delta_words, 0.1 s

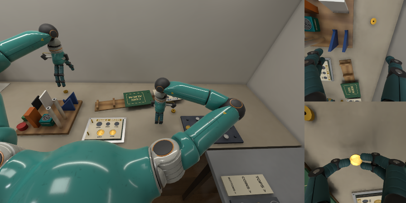R 70 610 505, 0 100 -2, -3 -2 -100, 21, tips 0 -19 129, 12 19 130, -12 19 130. L -459 463 671, 0 100 0, -6 0 100, 126, tips 0 83 140, 12 -82 142, -12 -82 142. Base. Camera 651, 4 68 73, 100 -6 0

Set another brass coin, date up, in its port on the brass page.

R left 56 near 5 tipaway 0 close 15t500502498i500497499m500497499 L right 0 close 1t500500500i500500500m500500500 B500500500
